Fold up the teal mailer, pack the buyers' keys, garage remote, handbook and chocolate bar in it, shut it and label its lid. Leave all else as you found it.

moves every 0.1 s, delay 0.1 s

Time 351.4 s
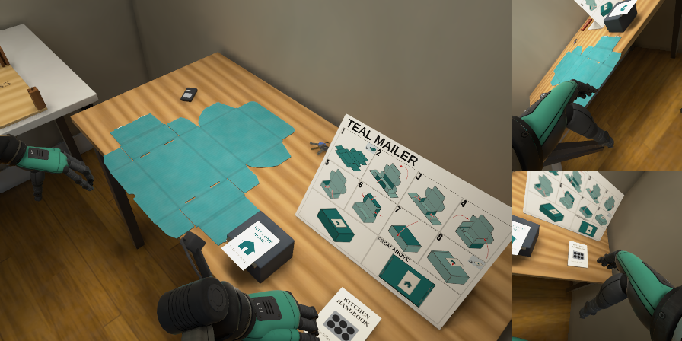C547 R506656309500600501595500532096t515488623i521606624m504606625r487607622l472604602e491629218 L383684404499600500405499468096t515512623i521394624m504394625r487393622l472396602e332663326

hold
L505499499
L514499496
L529498493501499499500
L544496489502498499500
L555495486503498499500
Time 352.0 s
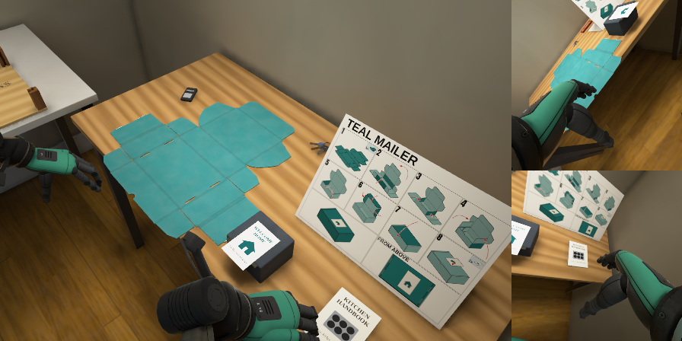C547 R506657309500600501595500532096t515488623i521606624m504606625r487607622l472604602e491629218 L393683402500600501406500466096t515512623i521394624m504394625r487393622l472396602e334665327

L561495485503498499500
L563495487503498499500
L563495489503498499500
L563495489503499498500
L563496489502499498500
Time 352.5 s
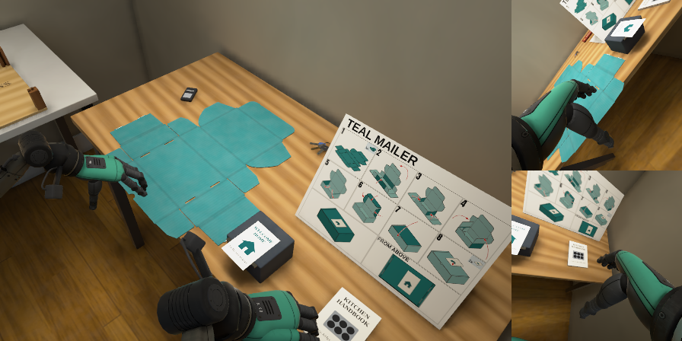C547 R506657309500600501595500532096t515488623i521606624m504606625r487607622l472604602e491629218 L422681396500600506407502464096t515512623i521394624m504394625r487393622l472396602e339667335

L563496486502498498500
L562495482503498499500
L561495479503498498500
L561495478503498498500
L561496479503498498500
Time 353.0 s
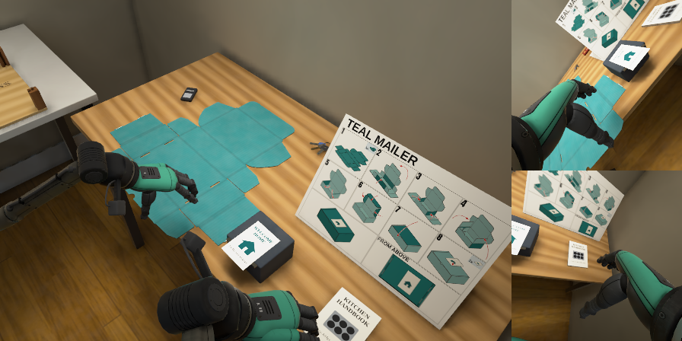C547 R506657309500600501595500532096t515488623i521606624m504606625r487607622l472604602e491629218 L453679388502599510408506461096t515512623i521394624m504394625r487393622l472396602e354666352

L562496482503498499500e551497525
L562496484503498498500e557500517
L563495484e561502509
L561495484502499498500
L559495485503498498500
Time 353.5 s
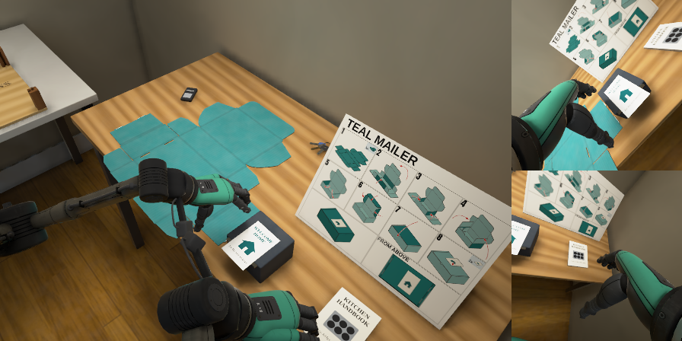C547 R506657309500600501595500532096t515488623i521606624m504606625r487607622l472604602e491629218 L485677379503599514410509458096t515512623i521394624m504394625r487393622l472396602e380665363

L549496487
L536497490502499499500
L520498495
L508500498
hold
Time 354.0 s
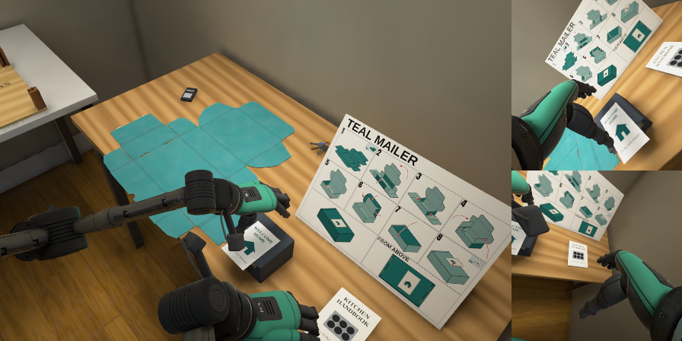C547 R506657309500600501595500532096t515488623i521606624m504606625r487607622l472604602e491629218 L503676375504598518411511457096t515512623i521394624m504394625r487393622l472396602e402665361

hold
hold
Le498498503
Le495488513
Le492478523
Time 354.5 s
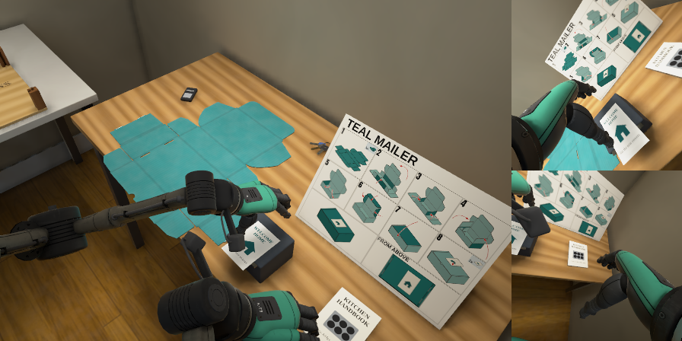C547 R506657309500600501595500532096t515488623i521606624m504606625r487607622l472604602e491629218 L504676374504598518411512457096t515512623i521394624m504394625r487393622l472396602e401663362

Le491471526
Le492470525
Le493469522
Le495470519
L500500500e496471516
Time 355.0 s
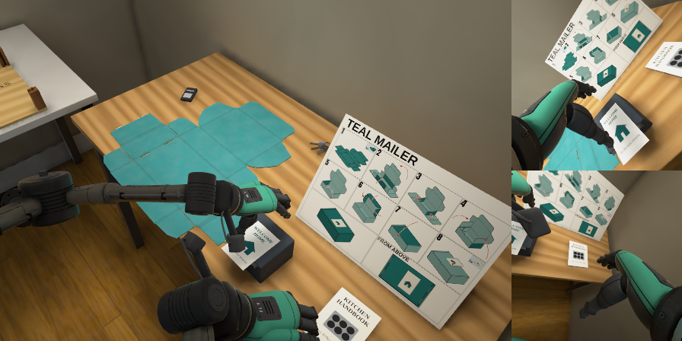C547 R506657309500600501595500532096t515488623i521606624m504606625r487607622l472604602e491629218 L504676375504598519411512457096t515512623i521394624m504394625r487393622l472396602e398649374

L499501500e497480511
hold
hold
hold
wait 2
B500502501
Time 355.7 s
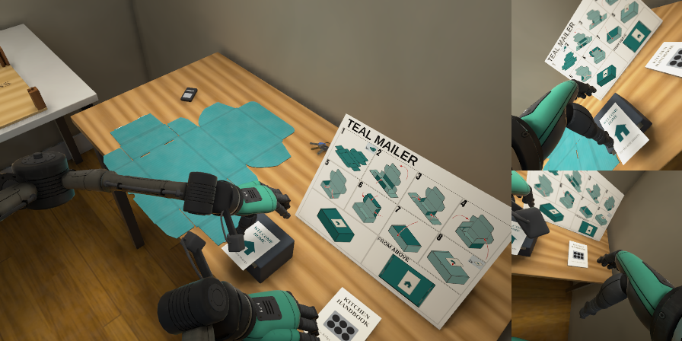C547 R506657309500600501595500532096t515488623i521606624m504606625r487607622l472604602e491629218 L503676375504598518411512457096t515512623i521394624m504394625r487393622l472396602e397644377

B500507502
B499512503
L499500502 B499518504
B499523506
B499528508
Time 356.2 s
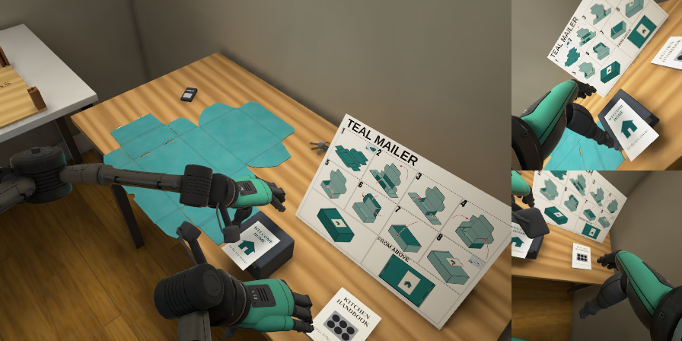C547 R503657317500600501594500533096t515488623i521606624m504606625r487607622l472604602e489629226 L500676382504598518411512456096t515512623i521394624m504394625r487393622l472396602e393644383

B498533510
B498538511
B498542511
B497546512
B497550514
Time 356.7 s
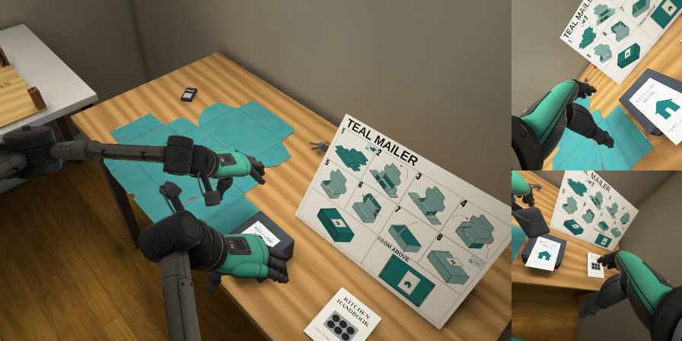C547 R493657339500600501593500537096t515488623i521606624m504606625r487607622l472604602e482629247 L487676404503598518413512452096t515512623i521394624m504394625r487393622l472396602e381644401

B497554515
B497556515
B496559516
B496560517
B496562517
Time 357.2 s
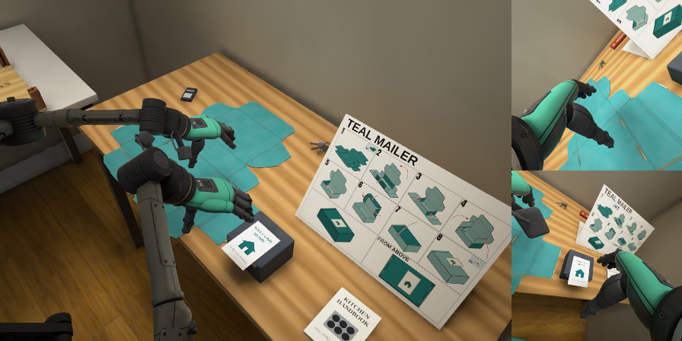C547 R479657367500600501591500541096t515488623i521606624m504606625r487607622l472604602e474629272 L470676432503598518415512448096t515512623i521394624m504394625r487393622l472396602e366644421

R499499500 B496563517
B496564518
B497564518
B497563517
B496562517
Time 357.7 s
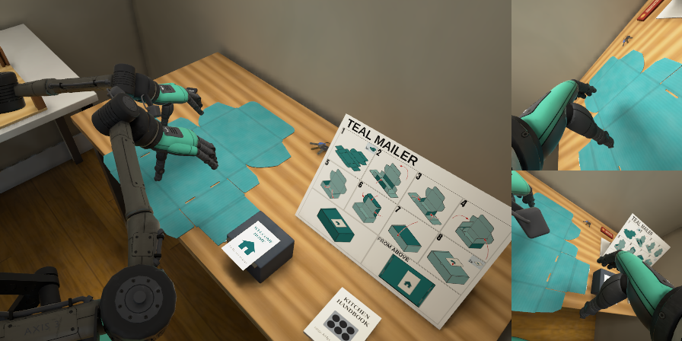C547 R459656402500600501588500547096t515488623i521606624m504606625r487607622l472604602e460629306 L446676466502598519419512443096t515512623i521394624m504394625r487393622l472396602e343644448

B496560517
B497559516
B497556515
B497554514
B497550514
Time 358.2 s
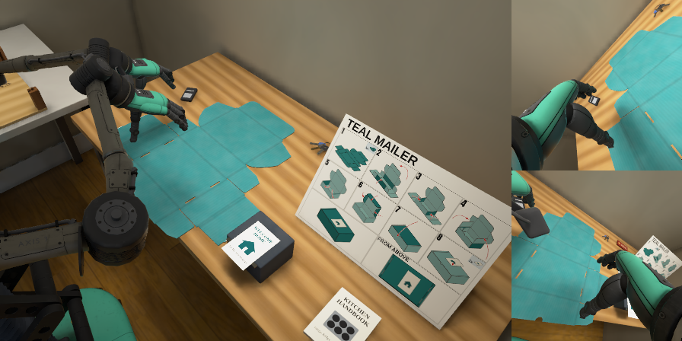C547 R439657433500600501586500552096t515488623i521606624m504606625r487607622l472604602e445629338 L423676496501598518422512439096t515512623i521394624m504394625r487393622l472396602e321644473

B497547513
B497542512
B498538510
B498533509
B499528508
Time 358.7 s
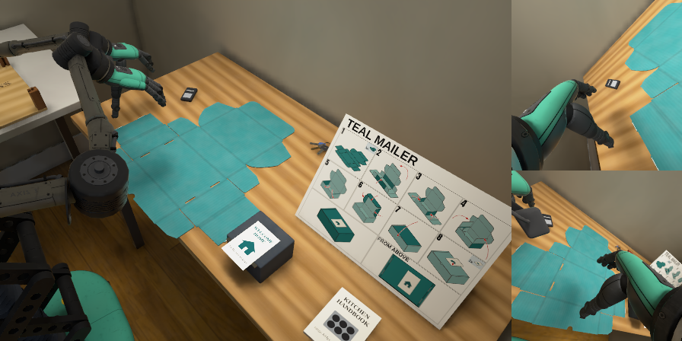C547 R423656455500600501583500555096t515488623i521606624m504606625r487607622l472604602e433629361 L404676518500598518425512435096t515512623i521394624m504394625r487393622l472396602e302644491

B499523507
B499518505
B499513503
B500507502
hold
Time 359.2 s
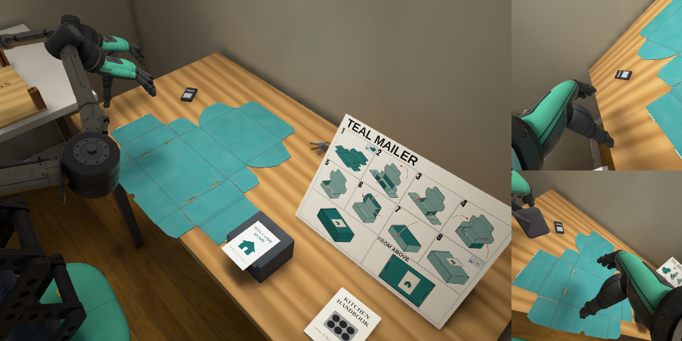C547 R416656465500600501582500557096t515488623i521606624m504606625r487607622l472604602e426629373 L395676527499598518426512434096t515512623i521394624m504394625r487393622l472396602e293644500

hold
hold
hold
hold
hold
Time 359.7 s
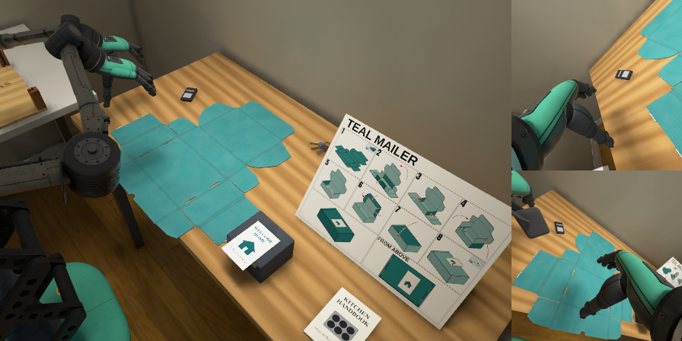C547 R416656464500600501582500557096t515488623i521606624m504606625r487607622l472604602e426629373 L395676527499598519426512434096t515512623i521394624m504394625r487393622l472396602e293644500

R499501500500500501500
R496502502502500504500
R492505505504500509500e500502498
R487507509506501514500e501502497
R482508511507502519500e501503496
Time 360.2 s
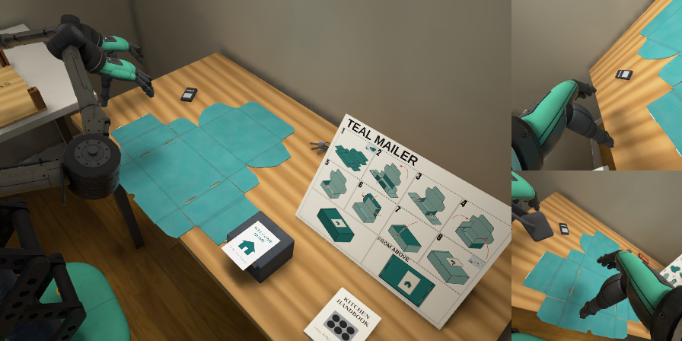C547 R413658466492600504582505557096t515488623i521606624m504606625r487607622l472604602e426630373 L395676527499598519426512434096t515512623i521394624m504394625r487393622l472396602e293643500

R476508513509503524500e501507496
R472505515511505529500e501508494
R469501517512507535500e501509492
R468493519513510541500e500510491
R469485521514513546500e500511490
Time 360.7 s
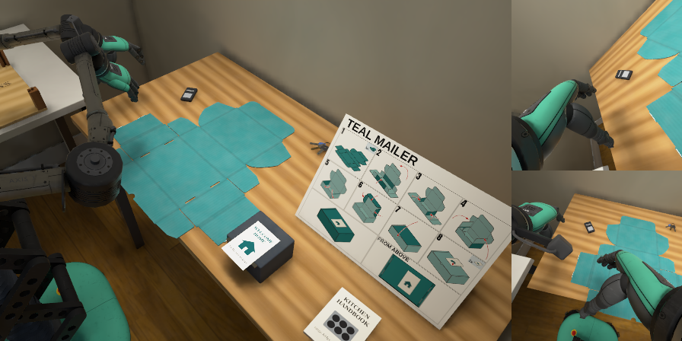C547 R396659476442577526575539553096t515488623i521606624m504606625r487607622l472604602e426634370 L395676527499598519426512434096t515512623i521394624m504394625r487393622l472396602e293643500

R474476521513517551500e500513489
R484466522512520556500e500513488
R497457523511523561500e500514488
R515452522510526566500e500514487
R536451519508528570500e499515486
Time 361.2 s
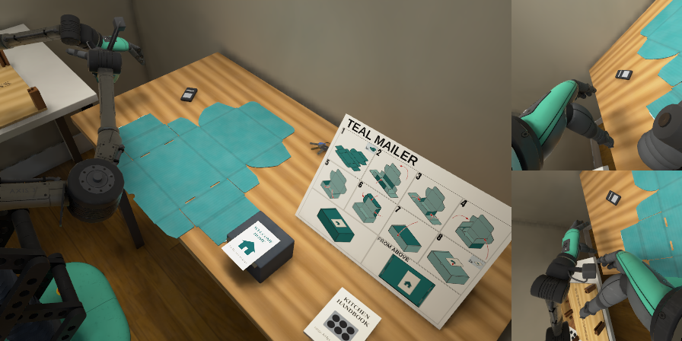C547 R389641487419503558536581547096t515488623i521606624m504606625r487607622l472604602e426639366 L395676527499598519426512434096t515512623i521394624m504394625r487393622l472396602e293643500

R558455515507530572500e498514485
R578466510506532574500e498515485
R596482502506533576500e497515485
R607503491506533577500e497515485
R614522479506534576500e496514484
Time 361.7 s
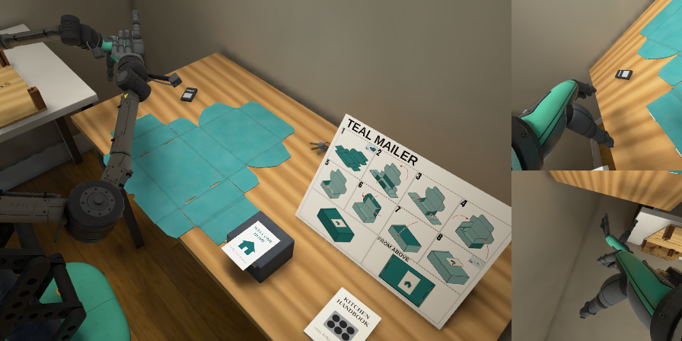C547 R428622493508437577457568560096t515488623i521606624m504606625r487607622l472604602e426645359 L395676527499598519426512434096t515512623i521394624m504394625r487393622l472396602e293644500

R612536467508536574500e496513485
R608535455512537571500
R598530445516537567500
R585529439518536563500
R566534439518534559500
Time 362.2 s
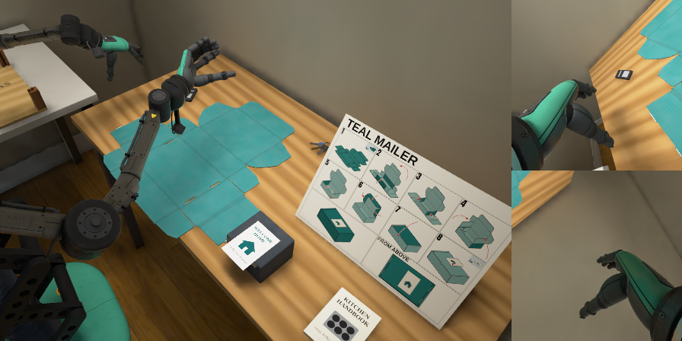C547 R488641467596507528473484595096t515488623i521606624m504606625r487607622l472604602e424651351 L395676527499598519426512434096t515512623i521394624m504394625r487393622l472396602e293643500

R548539441517532555500e500503492
R531541446515530551500e500502492
R517539451513527547500e500501493
R505535459511523542500e499502494
R498529465509520537500e500501494
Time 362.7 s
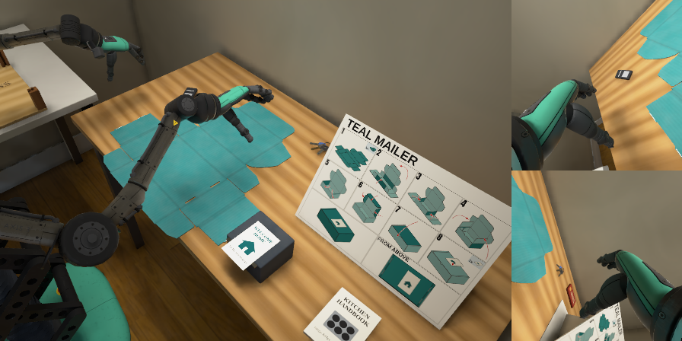C547 R502662442568574499539466586096t515488623i521606624m504606625r487607622l472604602e424652348 L395676527499598519426512434096t515512623i521394624m504394625r487393622l472396602e293644500

R493524472507517532500e500501496
R491517478506514527500e500500496
R490512484504510521500
R492508488503507515500
R494505492502505510500
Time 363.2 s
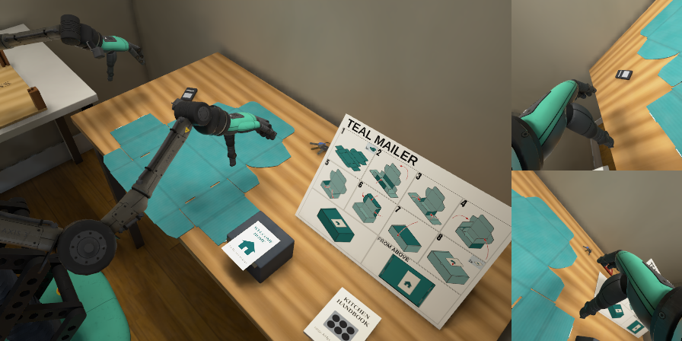C547 R496673430525597497571484569096t515488623i521606624m504606625r487607622l472604602e424652345 L395676527499598519426512434096t515512623i521394624m504394625r487393622l472396602e293644500

R497503496501503505500
R499501499500501502500
hold
hold
hold
R500503499 L506503496
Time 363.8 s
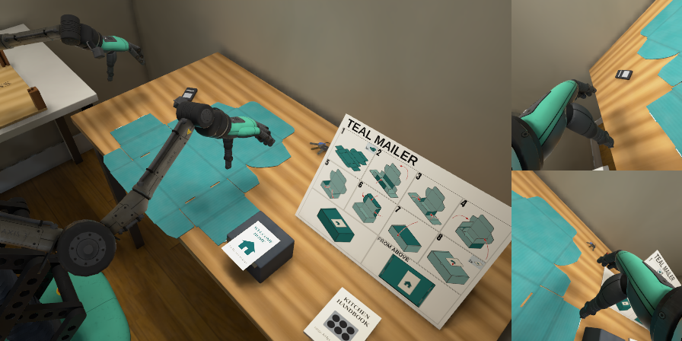C547 R495674428518598498574488566096t515488623i521606624m504606625r487607622l472604602e424653345 L395676527499598519426512434096t515512623i521394624m504394625r487393622l472396602e293644500

R501508498 L513507491
R503516496 L524513484
R504521496 L533518479
R504525495 L539522474
R504526495 L541523473500501499500
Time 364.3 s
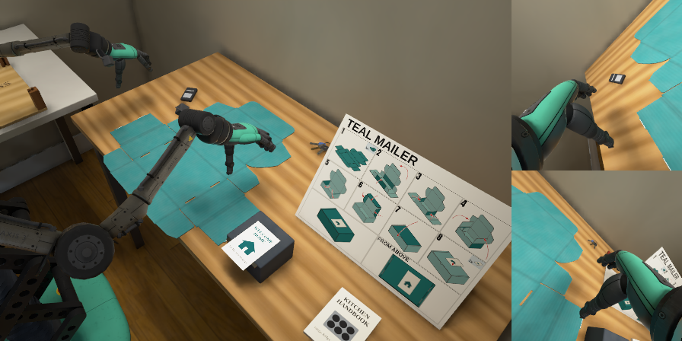C547 R496679427518598498574488566096t515488623i521606624m504606625r487607622l472604602e423654344 L404681521499598518426512434096t515512623i521394624m504394625r487393622l472396602e301648497

R504526494500501499500 L540523473
R504524495 L537520475
R503518497 L529515481
R502512498 L519510487
R500505499 L509505494
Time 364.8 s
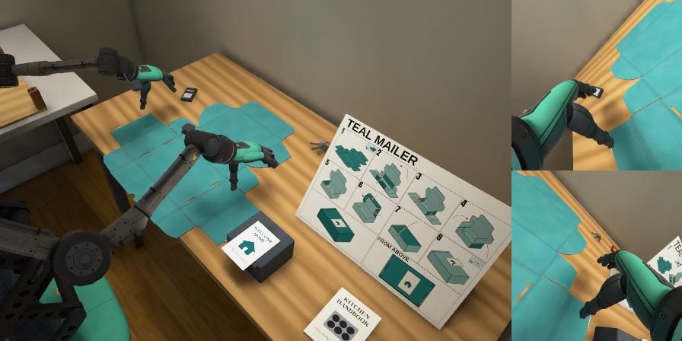C547 R498692425519598498575488566096t515488623i521606624m504606625r487607622l472604602e421658343 L424692508499598518425512434096t515512623i521394624m504394625r487393622l472396602e321656489

hold
hold
hold
R500500499 L500500500
Lt505497501i500497499m500499500
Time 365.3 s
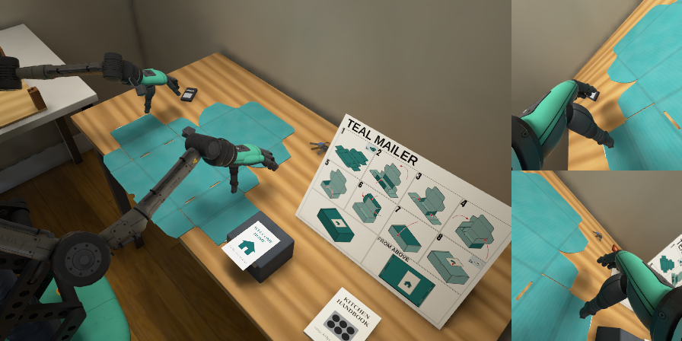C547 R498693425519598498574487566096t515488623i521606624m504606625r487607622l472604602e420658343 L425693507500598518426512434096t515512623i521394624m504394625r487393622l472396602e322656488

R500500500 Lt534476502i501487494m500492499r500497499
Lt557446489i503478488m500478495r499488496l498496497
Lt554420469i505468477m500465486r497475488l494493495
Lt517411453i505474479m500468483r496472484l491487489
Lt486432460i503484485m501479486r497480486l490484486
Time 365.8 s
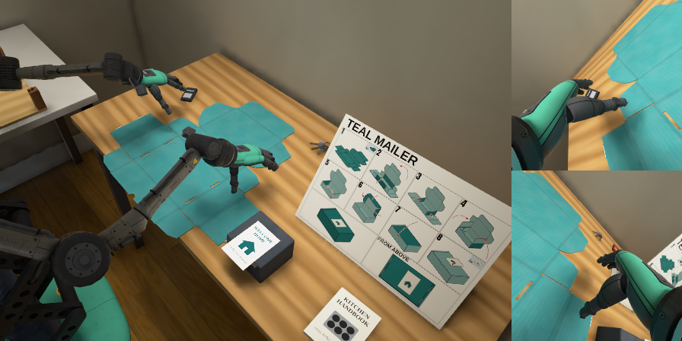C547 R498693425519598498574487566096t515488623i521606624m504606625r487607622l472604602e420658343 L425693507500598518426512434058t580435598i525364605m504360614r485370611l467391599e322656488

Li501495494m501489491r498489491l493489489
Lt490489493i499502501m500497497r499496496
Lt496505505i493521516m499519512r500507506l499499499
Lt494520512i490553525m499568517r502545519l502520511
Lt483534512i493576519m501598486r505587501l510559508
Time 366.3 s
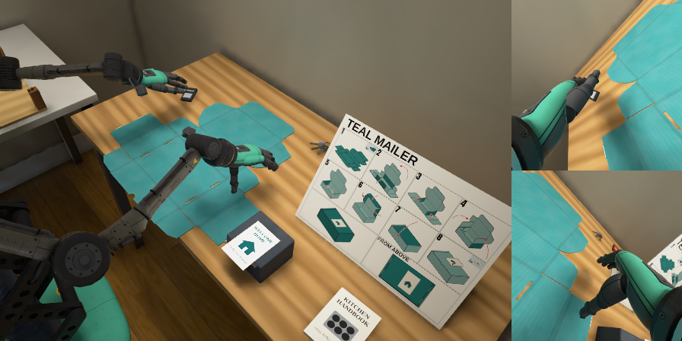C547 R498693425519598498574487566096t515488623i521606624m504606625r487607622l472604602e420658343 L425693507500598518425512434011t557405582i520385620m504375620r484372612l461385594e322656488

Lt471543502i498566505m502582459r506587463l516577480
Lt470539493i500538497m502540456r505555448l512556460
Lt478526493l509522461
Li500503499m501502493
Lt496503498m501500495r500500494l501500494
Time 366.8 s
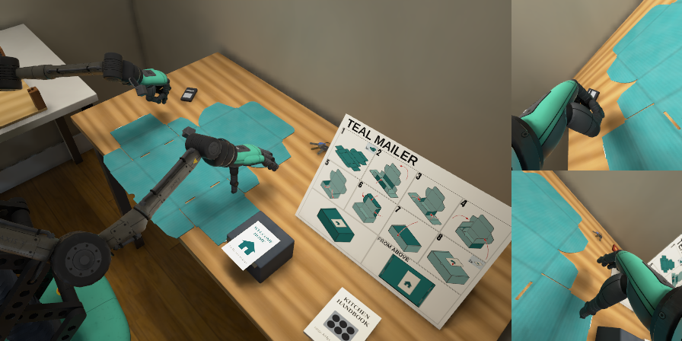C547 R498693425519598498574487566096t515488623i521606624m504606625r487607622l472604602e420658343 L425693507500598518425512434000t523454582i517451625m506456578r490460570l477461562e321656488

Rt505503501i500503499 Lt498501498
Rt534524502i501513494m500508499r500503499 Lt499501499
Rt557554489i503522488m500520496r499512496l498504497
Rt554581469i505532477m500538484r497525488l494507495
Rt517589453i505526479m500536480r496528484l491513489
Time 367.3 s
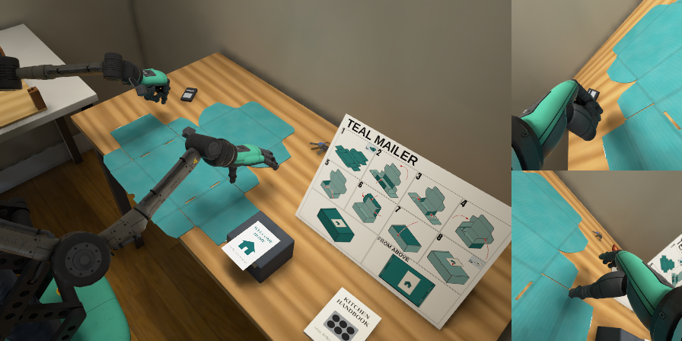C547 R498693425519598497574487566085t561521621i523621617m504620623r487614619l471605602e420658343 L425693507500598518425512434000t521456581i517452625m507456574r490460566l478461560e321656488

Rt486568461i503516485m501521486r497520486l490516486
Ri501505494m501510491r498511491l493511489
Rt490511493i499498502m500502498r499504496
Rt495495506i493478517m499479514r500494505l499501499
Rt493479512i490446526m499430518r502456519l502480511
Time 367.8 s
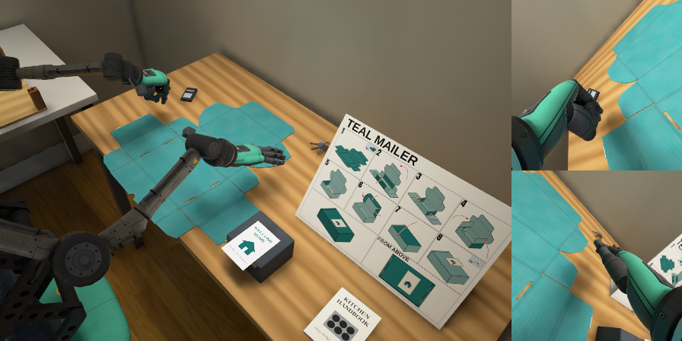C547 R498693425519598498574487566028t560601576i526637604m504650605r483640603l461618591e420658343 L425693507500598518425512434000t521456581i517452625m507456574r490460566l478461560e322656488

Rt482466512i493423520m501400486r505413501l510440508
Rt471456502i498433506m502419458r506412464l516423480
Rt471461494i500460497m502461456r505444449l512444460
Rt479474493i501485497l508478461
Rt490491495i500497499m501498493l503498482
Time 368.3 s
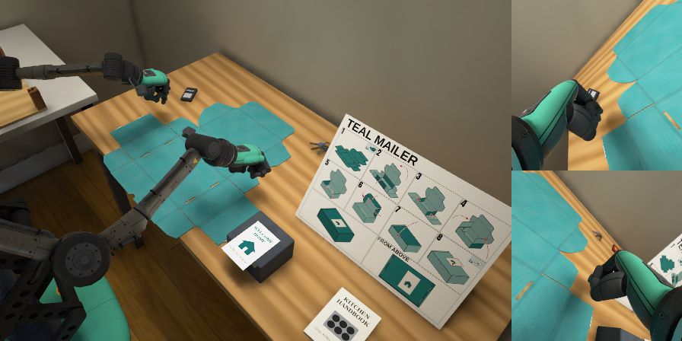C547 R498693425519598498574487566000t526547584i517551626m506544579r490540573l476539566e420658343 L425693507500598518425512434000t521456581i517452625m507456574r490460566l478461560e322656488

Rt497498497i500497499m500500495r500500494l501500494
R500503500t499499499i500497499m500500496r500501495 L500503500e499498502
R500508500t499498499 L499508500
R501517499500500501500l501500499 L499517501
R501525499t499500499 L499527501
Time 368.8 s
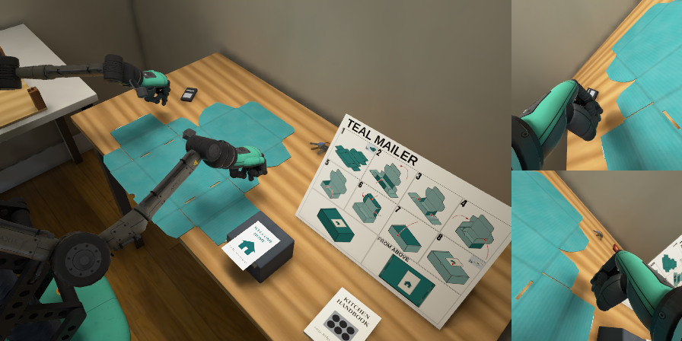C547 R498695425519598497575488565000t522544581i517547624m506544575r490540566l477539560e420658343 L425695507500598518425512434000t521456581i517452624m507456574r490460566l478461560e321656489

R501529499 L499531501
R501528500 L499529500
R501521500500500500500 L499522500
R500515500 L499516500
R500509499 L500510501
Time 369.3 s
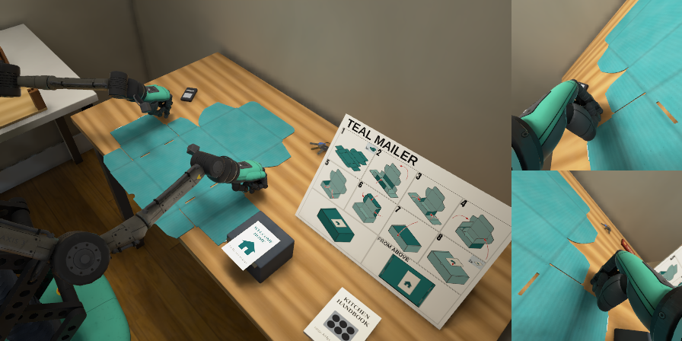C547 R499708424518598497575488566000t521544580i517547624m506543574r490540566l478538560e418661345 L425709508500598518425512434000t521456581i517452624m507456574r490460566l478461560e321660486

R500506500 L500505500
L500503500
Ri499502501
Li500501500
Ri499503501
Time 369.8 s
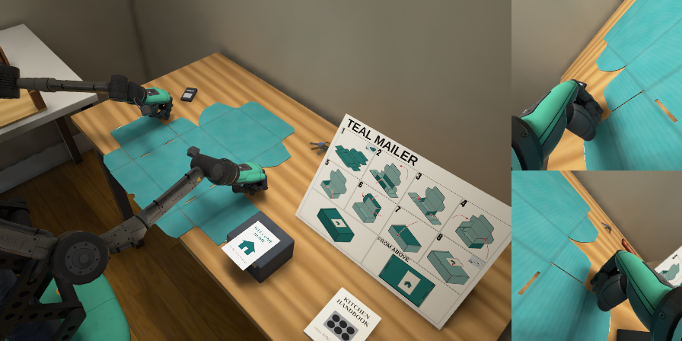C547 R499709424518598498574487566000t521544580i517546624m506543574r490540566l478538560e418661345 L425711508500598519426513434000t521456581i517452625m507456574r490460566l478461560e321660485

hold
R499505499 L500502499
R496504499i499503501 L500501496
R492503500i499503501 L499501493
R486502503 L497500495500501501500i500499500
R481501505499501501500 L495500501500502501500
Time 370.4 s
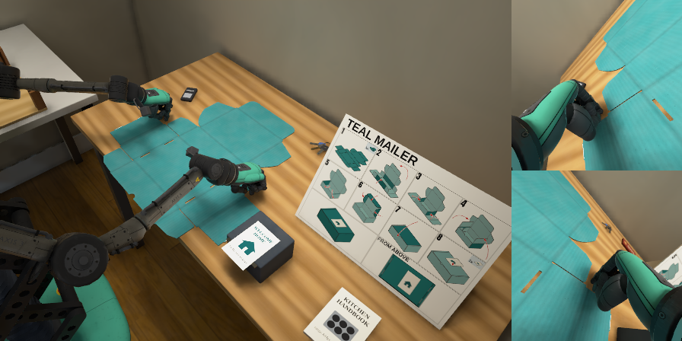C547 R497709424518598498575488565000t521544580i517550625m506543574r490540566l478538560e417662344 L424711506500598518425512435000t521456581i517453624m507456574r490460566l478461560e320661485

R478501509499503501500i500499500e495505498 L492500511500503500500
R476501512500505500500e494506501 L490500520500504500500
R474501515500505500500i500498499 L489500525500505500500i500498501
R473501515500505501500 L489499526500505500500
R474501515500504501500 L489500525500505500500i499498501
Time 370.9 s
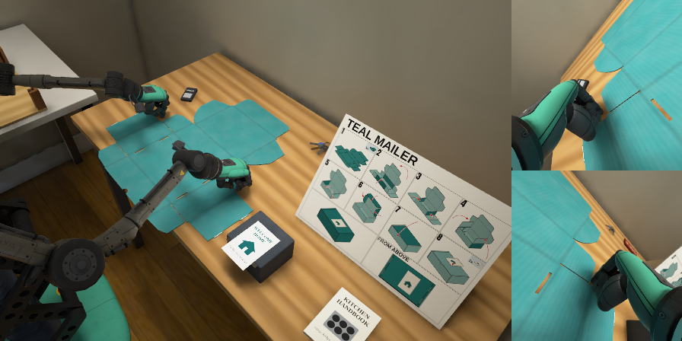C547 R486709430518598496578488561000t521544580i517549625m506543574r490540566l478538560e414666344 L420711514501598519421512440000t521456580i518454624m507456574r490460566l478461560e314658489

R477500514500504500500i500497499 L490500524500504500500i499497501e489491510
R485500511499503500500 L494500520500503500500
R495500507499502500500 L498500516
R503500504 L502499511
R506500502i500498500 L503499508
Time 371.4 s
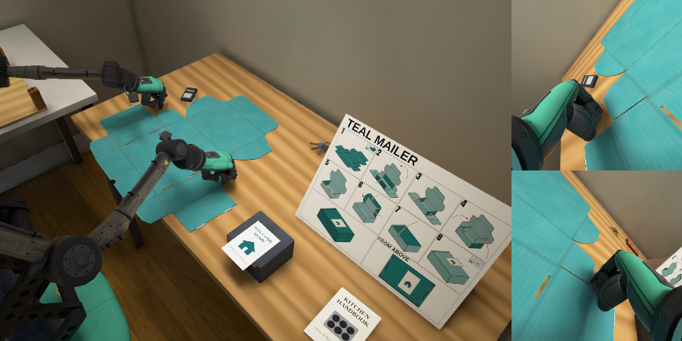C547 R479709435518598495582488557000t521544580i517547624m506543574r490540566l478538560e412668347 L417710523502598519418512444000t521456580i517452625m507456574r490460566l478461560e312656492

R505499500 Li500501500
Ri500501500
Ri500502501
Ri500502501
hold
